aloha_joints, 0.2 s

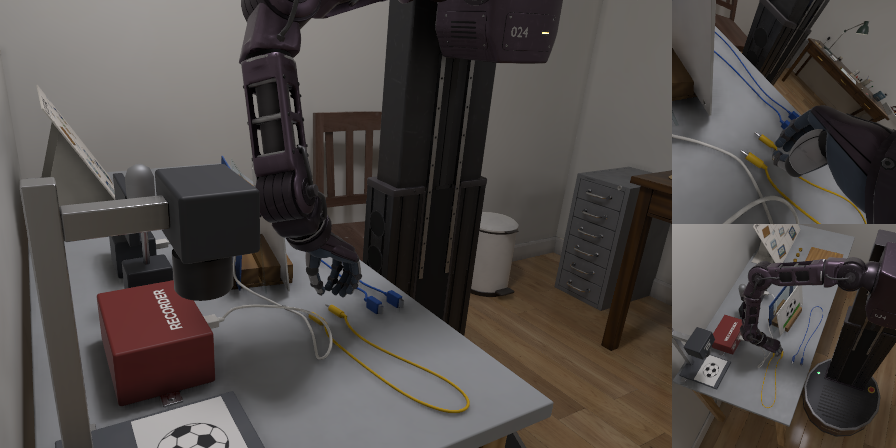R joints 30 80 -95 78 -39 52 37, 167 -413 65, -9 -1 -100, -21 98 0, 7, tips 13 33 102, 17 51 104, 4 54 104, -11 56 102, -23 58 92. Torso joints 839. Base. Camera 819 -773 445, -81 47 -35, 48 87 4
[0.516, 1.398, -1.665, 1.358, -0.681, 0.901, 0.647, 0.08, 0.013, 0.033, 0.102, 0.017, 0.051, 0.104, 0.004, 0.054, 0.104, -0.011, 0.056, 0.102, -0.023, 0.058, 0.092, 0.839, 0.000, 0.000, 0.000]

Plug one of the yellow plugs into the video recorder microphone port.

[0.490, 1.347, -1.665, 1.291, -0.653, 0.895, 0.610, 0.23, 0.012, 0.023, 0.105, 0.017, 0.055, 0.106, 0.004, 0.055, 0.105, -0.010, 0.056, 0.102, -0.023, 0.057, 0.092, 0.839, 0.000, 0.000, 0.000]
